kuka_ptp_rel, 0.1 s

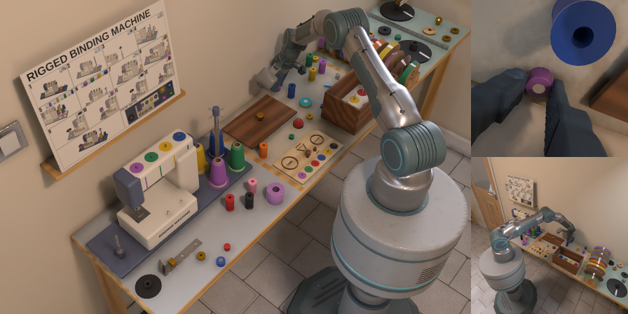R joints 11 68 66 19 37 -52, 761 -96 17, 21 16 -96, -45 89 5, 26. Torso joints 188. Base. Camera -504 868 1341, 57 -36 -74, -53 -85 0

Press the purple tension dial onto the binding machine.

PTP_REL {A1 0.00, A2 0.10, A3 -0.15, A4 -0.03, A5 0.05, A6 0.04}
GRIP(13.6)
